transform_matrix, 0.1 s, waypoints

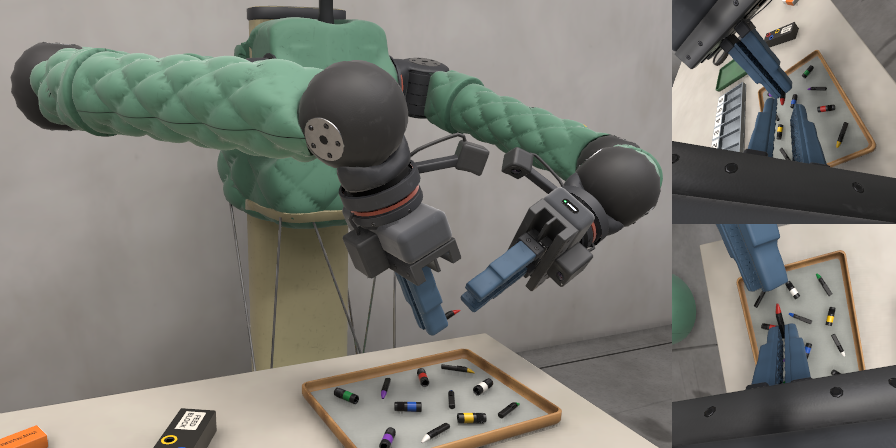R 961 -285 87, -4 41 -91, 100 1 -4, 4. L 957 -227 101, 8 -90 -42, -65 28 -71, 16. Camera 1434 -596 311, -89 40 -23, 41 91 0
right matrix: 0.008 0.999 -0.036 0.961 0.911 0.008 0.412 -0.285 0.412 -0.036 -0.910 0.087; gripper: 0.004
left matrix: -0.754 -0.652 0.078 0.957 -0.332 0.275 -0.902 -0.227 0.567 -0.706 -0.424 0.101; gripper: 0.016

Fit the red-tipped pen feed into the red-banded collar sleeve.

right matrix: -0.066 0.997 -0.034 0.960 0.904 0.074 0.421 -0.285 0.422 -0.003 -0.906 0.087; gripper: 0.000
left matrix: -0.754 -0.652 0.083 0.957 -0.333 0.271 -0.903 -0.232 0.566 -0.708 -0.421 0.099
